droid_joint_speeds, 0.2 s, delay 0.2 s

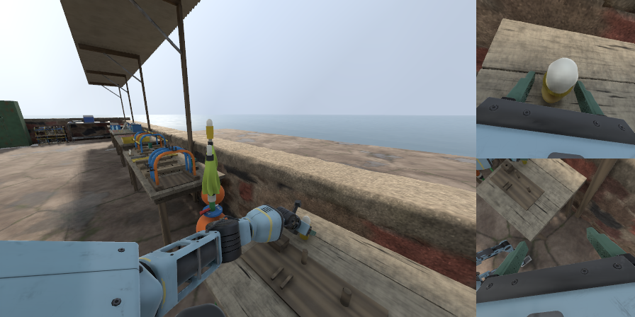R joints 13 134 33 90 -30 67 -42, 524 -291 492, 36 46 -81, 86 -50 11, 110. L joints 91 33 -59 35 -113 27 -3, 798 457 50, 80 2 -61, 2 -100 0, 74. Torso joints 379. Base. Head 58 16. Camera 174 79 589, 51 82 -27, 85 -53 0

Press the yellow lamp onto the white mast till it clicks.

[0.00, 0.00, 0.00, 0.00, 0.00, 0.00, 0.00, 0.00, 0.00, 0.01, 0.00, 0.01, 0.00, 0.00, 0.00, 0.70, 0.000, 0.000, 0.000, 0.00, 0.00, 0.00]
